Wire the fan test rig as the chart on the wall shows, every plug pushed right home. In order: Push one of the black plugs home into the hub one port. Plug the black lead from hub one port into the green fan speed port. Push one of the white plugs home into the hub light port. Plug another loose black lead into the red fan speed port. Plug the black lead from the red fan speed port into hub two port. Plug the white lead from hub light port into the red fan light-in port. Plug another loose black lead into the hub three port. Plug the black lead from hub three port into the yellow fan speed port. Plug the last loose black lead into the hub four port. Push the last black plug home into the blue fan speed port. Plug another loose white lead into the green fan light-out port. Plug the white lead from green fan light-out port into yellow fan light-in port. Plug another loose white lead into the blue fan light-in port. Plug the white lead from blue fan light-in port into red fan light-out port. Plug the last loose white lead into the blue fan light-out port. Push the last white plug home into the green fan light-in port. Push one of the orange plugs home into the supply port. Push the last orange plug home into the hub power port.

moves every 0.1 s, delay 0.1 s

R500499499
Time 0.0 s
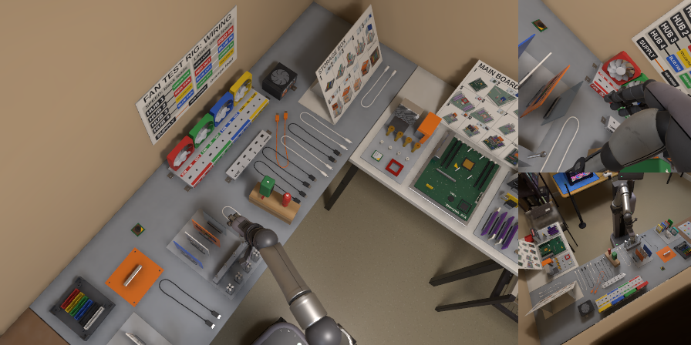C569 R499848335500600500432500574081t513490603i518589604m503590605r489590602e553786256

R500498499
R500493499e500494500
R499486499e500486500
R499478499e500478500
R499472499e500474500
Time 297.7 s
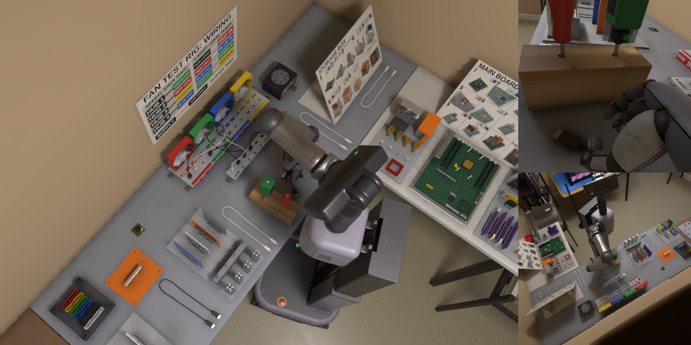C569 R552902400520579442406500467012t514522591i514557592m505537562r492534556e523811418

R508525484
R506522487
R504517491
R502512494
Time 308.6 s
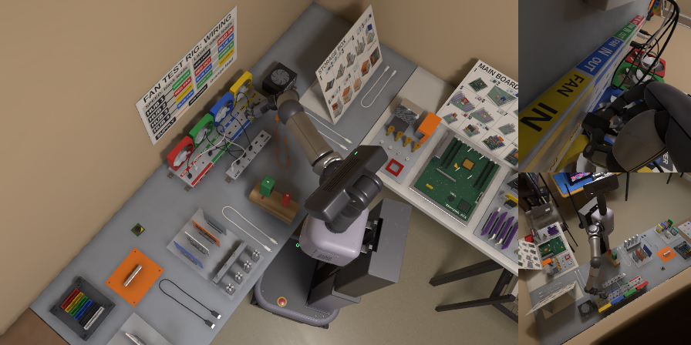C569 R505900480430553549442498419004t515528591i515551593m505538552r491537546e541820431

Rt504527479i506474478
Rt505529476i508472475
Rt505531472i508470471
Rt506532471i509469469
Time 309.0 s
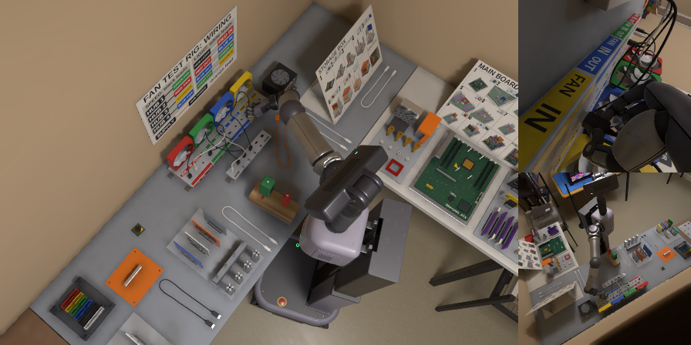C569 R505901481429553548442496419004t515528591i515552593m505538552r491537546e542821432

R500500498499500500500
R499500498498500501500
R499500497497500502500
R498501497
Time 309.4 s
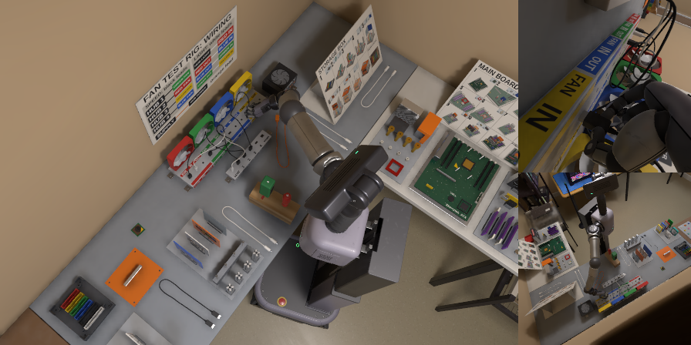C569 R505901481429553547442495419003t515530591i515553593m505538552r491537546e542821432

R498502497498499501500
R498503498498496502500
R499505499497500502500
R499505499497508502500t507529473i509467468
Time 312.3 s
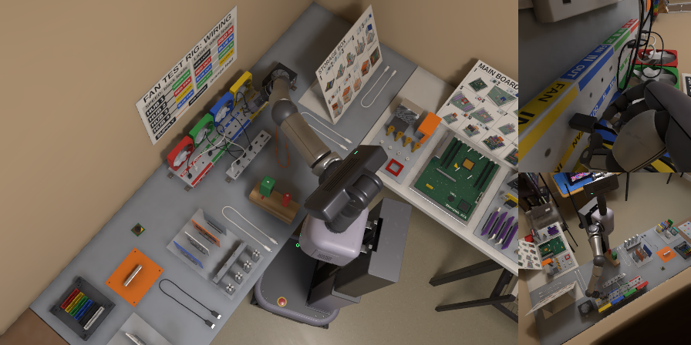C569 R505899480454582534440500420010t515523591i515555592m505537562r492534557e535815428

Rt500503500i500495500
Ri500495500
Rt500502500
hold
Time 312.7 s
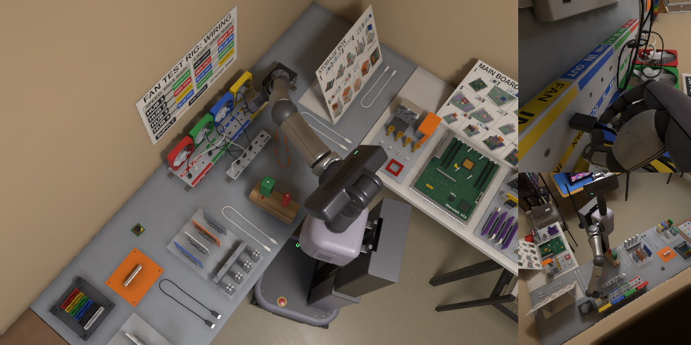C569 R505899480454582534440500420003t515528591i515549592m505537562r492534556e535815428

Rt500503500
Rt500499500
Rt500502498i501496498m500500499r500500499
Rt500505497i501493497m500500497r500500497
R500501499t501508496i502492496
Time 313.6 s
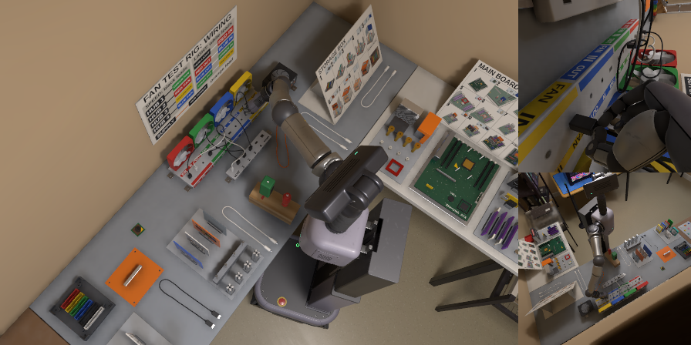C569 R505899480453581534440499420000t514531589i516545591m505537558r492534552e535816428

R502510500498500501500r500500498
R502512501498500501500
R502514501498500500500m500500498r500501498
hold
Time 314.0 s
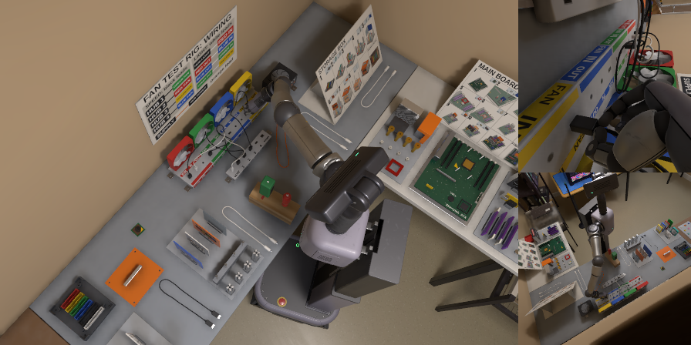C569 R504900480451581532441496420000t514530589i516545590m505537555r492534549e537819429

hold
R501510500501500497500t501505499i501497499m500500501r500500501
R501505500504500495500t501500501i500503501m500500505r500499505
R501500500t501496502i499508502m500500507
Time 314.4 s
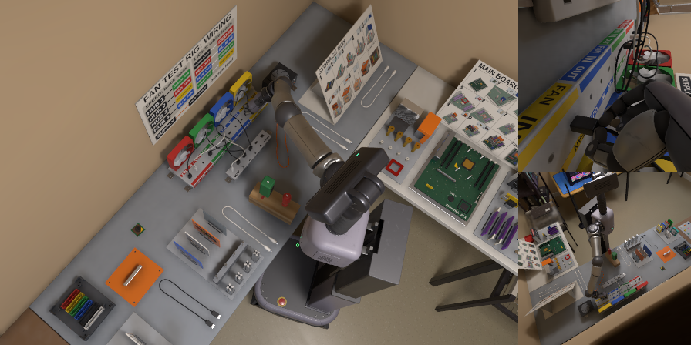C569 R504900480450581531441495420000t514530589i516545590m505537554r492535548e537819429

R501496500t500495502i498508502m500501506r500499505
R500495499t500494502i498509503m500500505r500500505
Rt500495502i498506502r500500505
Rt500498501i499502501m499500503r500501504
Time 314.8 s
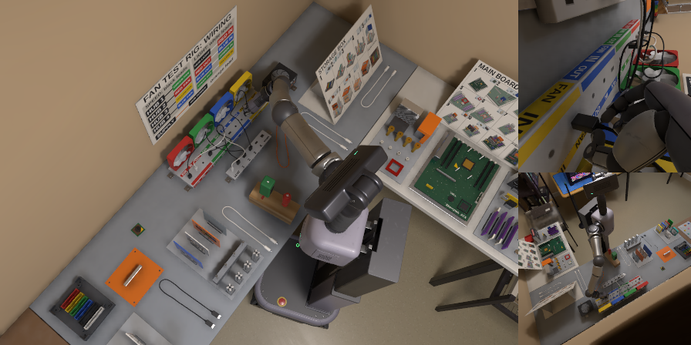C569 R505899480454582534441500420006t514526590i515553591m506537561r492533554e535816428

Rt501500500i500499500
Rt500501499m500500501
Ri500498499m500500499r500500499
R502494498
R506486495500501500500
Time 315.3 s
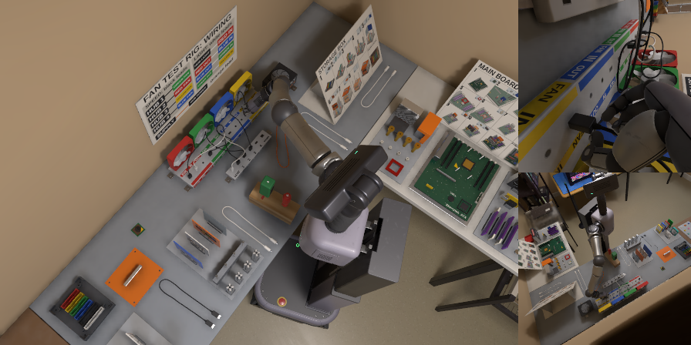C569 R505899480454582534441500419008t515525590i514554592m505536563r492534558e535816428

R510474492499503498500r500500499
R512460491496506494500r500500499
R510450492493509491500r500500499
R506444494490512488500
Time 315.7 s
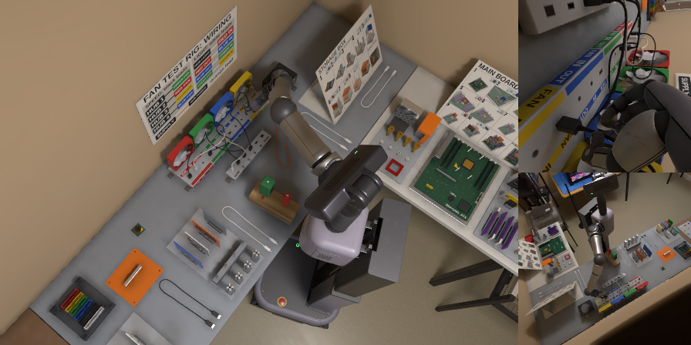C569 R507892478456583534438500421007t514526590i515554592m505536562r492534556e533808426

R503446496489514487500
R500453498489513488500
R500466500492510491500
R500481500495506495500
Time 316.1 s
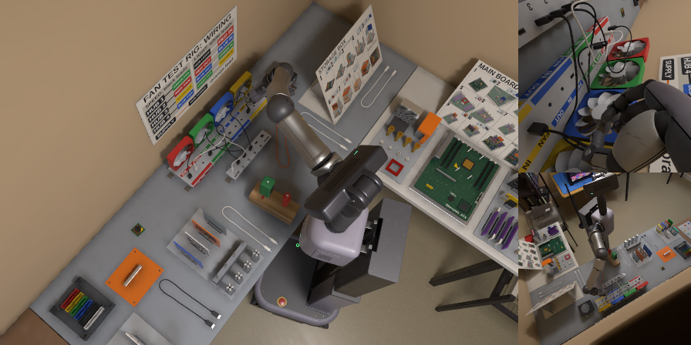C569 R509875477473592528428500431007t514526590i515554592m505536562r492534556e529795420

hold
hold
hold
hold
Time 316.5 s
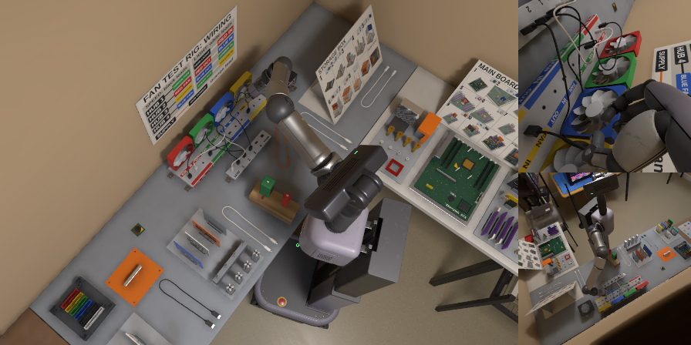C569 R509870477478594525424500435007t514526590i515554592m505536562r492534556e529793419

B500501502
B498502508
B496504518
B494507528
B492509537
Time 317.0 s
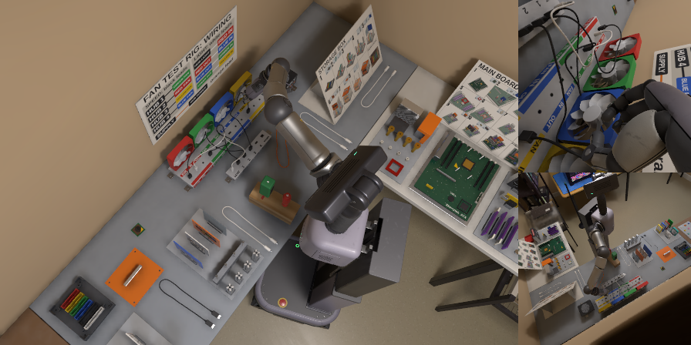C569 R506870474477594525426500433007t514526590i515554592m505536562r492534556e527793417

B490511545
B488513553
B486514560
B485515566
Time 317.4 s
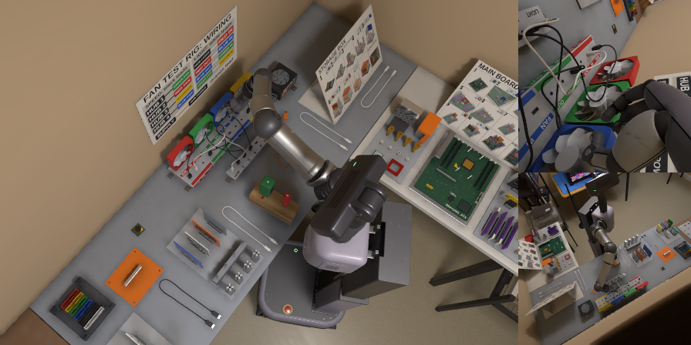C569 R490870458474594522435500424007t514526590i515554592m505536562r492534556e518793403

B484517571
B483518575
B482518579
B482519581
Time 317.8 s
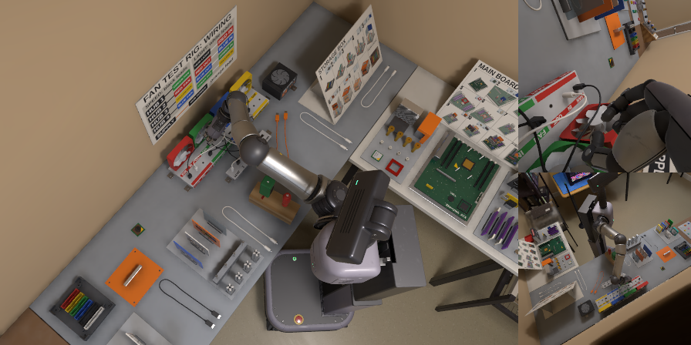C569 R469870427470594516453500412007t514526590i515554592m505536562r492534556e509793380

B481519582
B481519581
B482518580
B483518577
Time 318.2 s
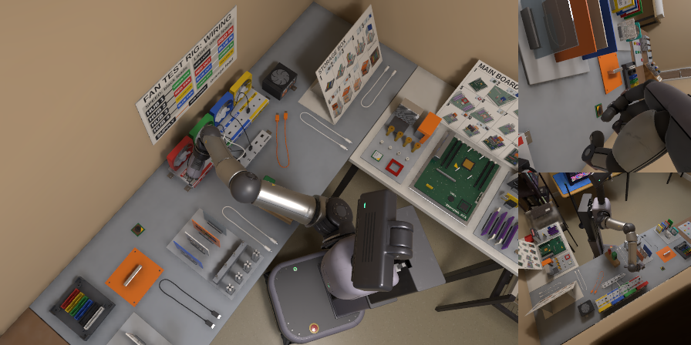C569 R454870387467594508476500403007t514526590i515554592m505536562r492534556e504793351

B483517573
B484516569
B486515563
B488514556
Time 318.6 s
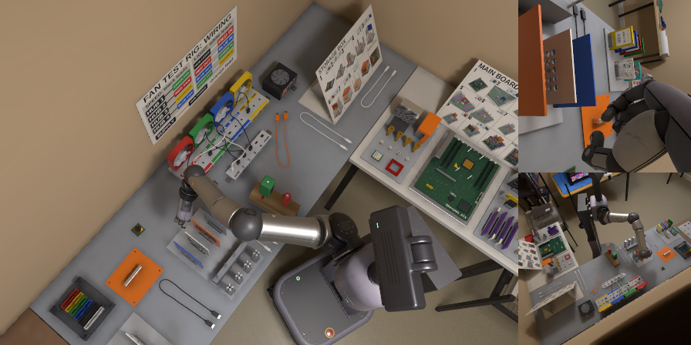C569 R449870353467594502495500400007t514526590i515554592m505536562r492534556e505793325

B489512549
B491510541
B493507533
B495505523
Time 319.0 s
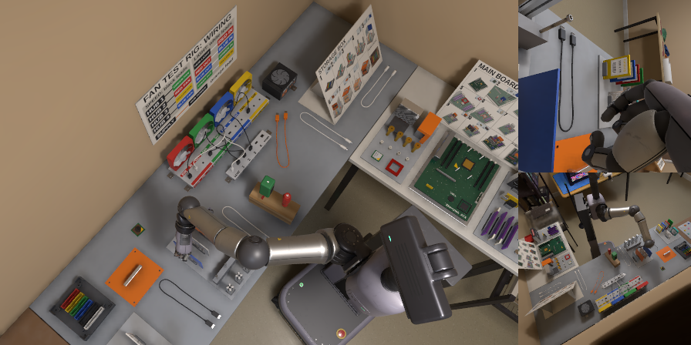C569 R451870322467594496513500401007t514526590i515554592m505536562r492534556e510793307

B497503514
hold
hold
hold
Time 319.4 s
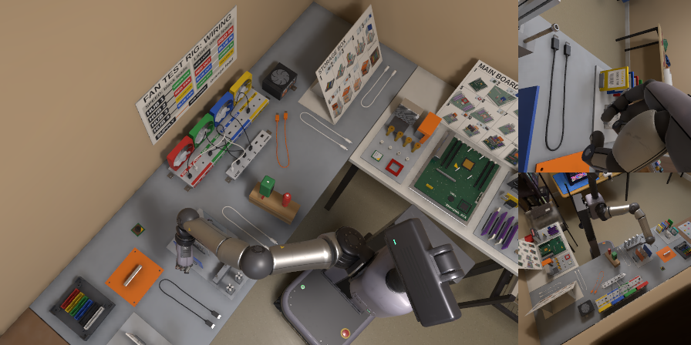C569 R452870314467594494518500402007t514526590i515554592m505536562r492534556e512793302

hold
hold
R504501492501504496500
R506504483502508491500t500499500i500501500
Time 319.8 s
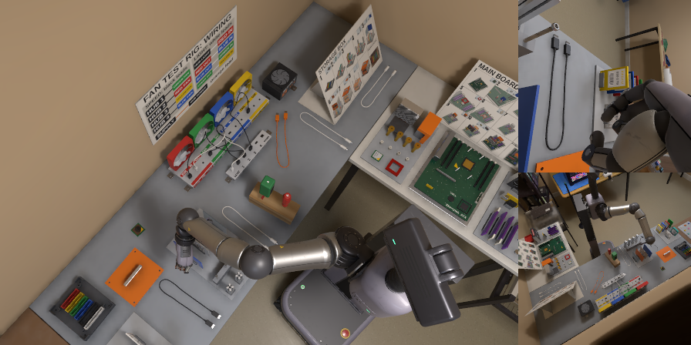C569 R452870314467594494518500402007t514526590i515554592m505536562r492534556e512793302

R508509471502513484500
R510512463502517479500t500498500i500502500
R512514456501520474500i500501500
R514516451500523471500t500498501i500502500
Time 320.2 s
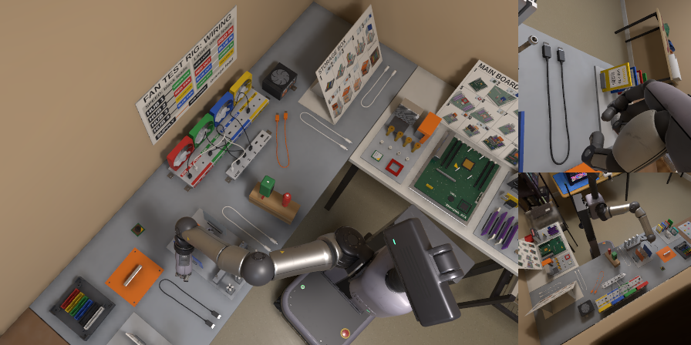C569 R454873307481598499505499400008t514525590i515555592m505536562r492534556e513794296

R515517450498524470500
R515519450496524470500t500498500
R516523451493524470500
R516529453491524471500
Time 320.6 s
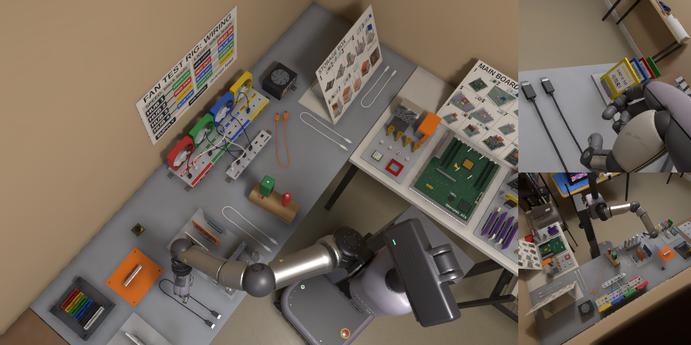C569 R459879290514599496478500402011t514523591i515557592m505536562r492534556e514799290

R517537460491523474500
R516542468491520478500
R514541478492515483500
R511535486494510489500
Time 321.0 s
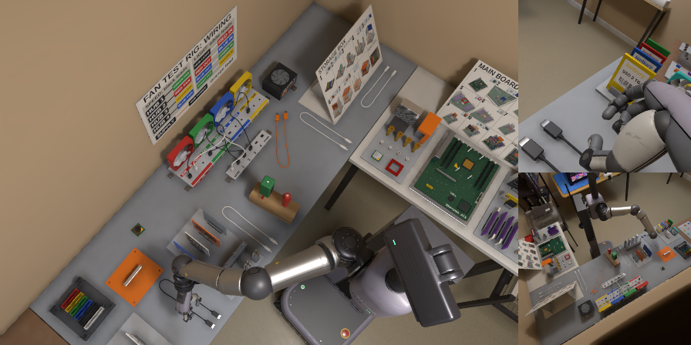C569 R464888277538590481456500410012t514522590i515557592m505536562r492534556e512809290

R507522493496506494500
hold
hold
hold
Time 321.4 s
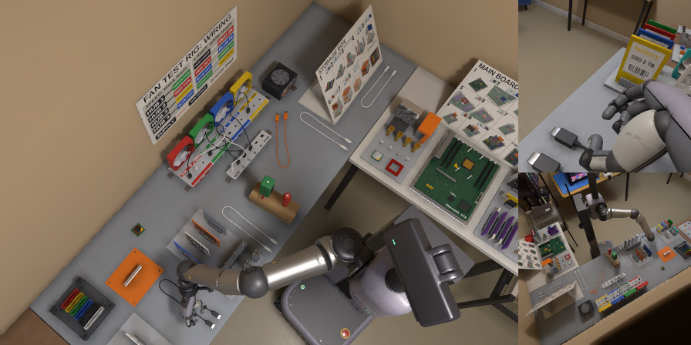C569 R467899271547583470446500416012t514522590i515557592m505536562r492534556e512817292

hold
hold
hold
R502499500
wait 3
R502504499
R503511498
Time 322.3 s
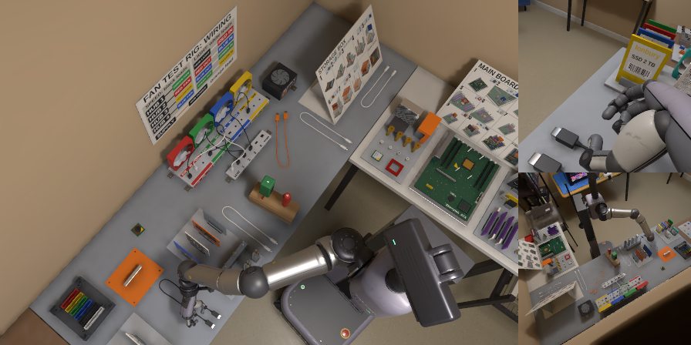C569 R467900271547583469445500416012t514522590i515557592m505536562r492534556e512817292

R505519497
R506524497
R508527496
R509526495
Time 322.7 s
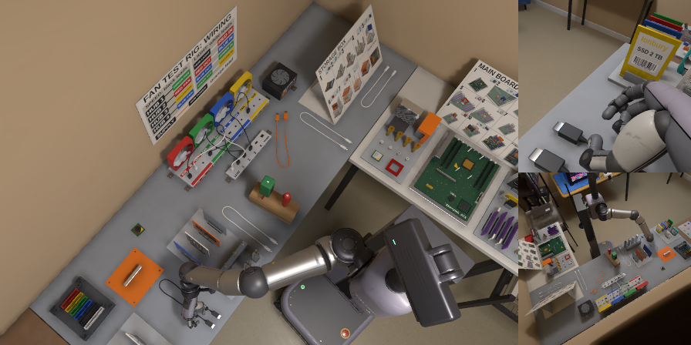C569 R468905270547583470445500416012t514522590i515557592m505536562r492534556e512821292

R511520493
R514513492
R514506493
R512502495
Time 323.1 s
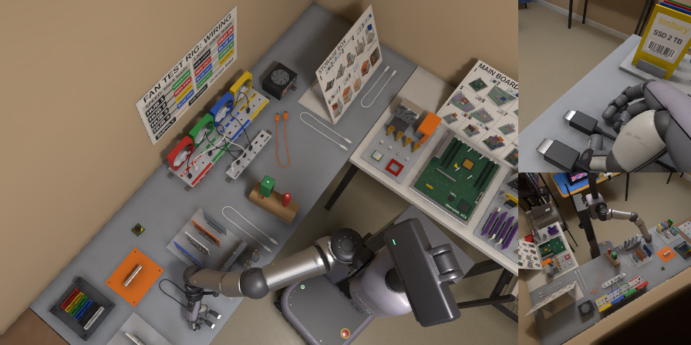C569 R471913268547583469445500416012t514522590i515557592m505536562r492534556e513826292

R508501497501500500500
hold
Rt500500501
hold
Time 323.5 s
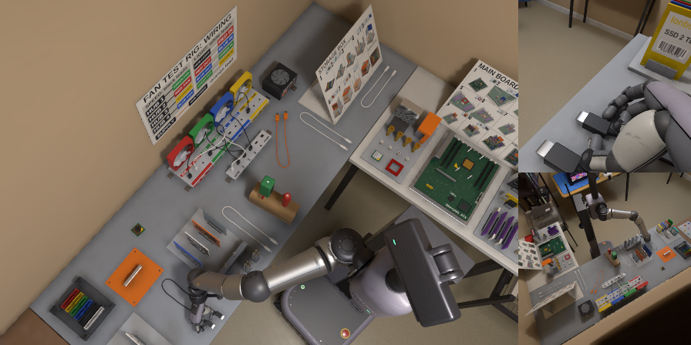C569 R474913267547583470445500416012t514522590i515557592m505536562r492534556e514825289

hold
Rt500505500i500495500
hold
Ri500495500
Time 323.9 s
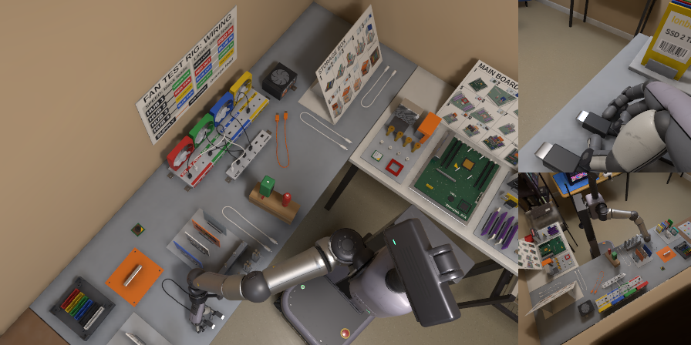C569 R474913267547583470445501416011t514523591i515556592m505536562r492534556e514825289

Ri500495500
Rt500498499i500499499
Rt502512493i503486492m500500499r500500498
Rt504525483i506476481m500500497
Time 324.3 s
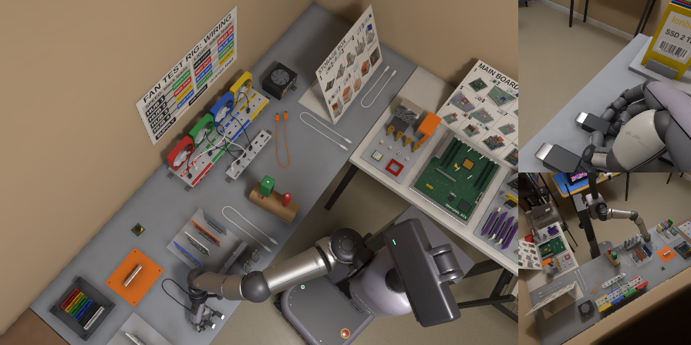C569 R474913267547583470445500416006t514525591i515552592m505536562r492534556e514825289

Rt506532475i508472473r500500497
Rt505531475m500500497
Rt504532473i508471472m500500497r500500498
Rr500500498
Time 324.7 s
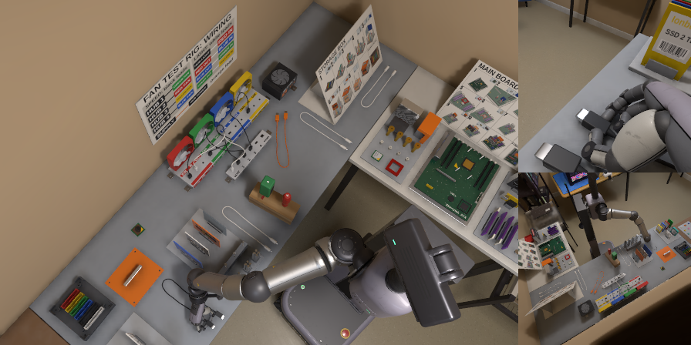C569 R474913267547583470445501416004t516527591i515551591m505536559r492534553e514825289

Rt504530473m500500497r500500498
hold
R501500500i509468471m500500498r500500498
Rm500500498r500500498
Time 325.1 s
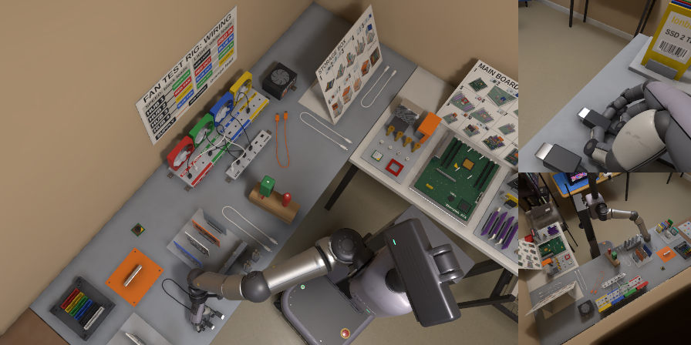C569 R474913267547583470445500416003t516530591i515553592m505536556r492534551e514825289

hold
Rt504528474m500501498r500501498
R501501500
hold
hold
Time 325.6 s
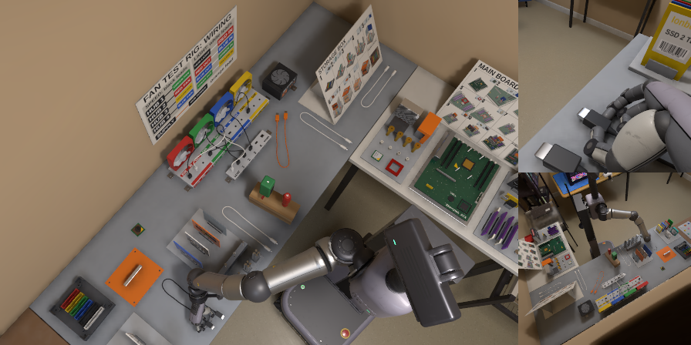C569 R474913267547583470446500416003t516530591i515553592m505537553r492535548e514825289

R501490500r500501499
R501478500499499499500
R501465500498498499500
R502459501497498498500
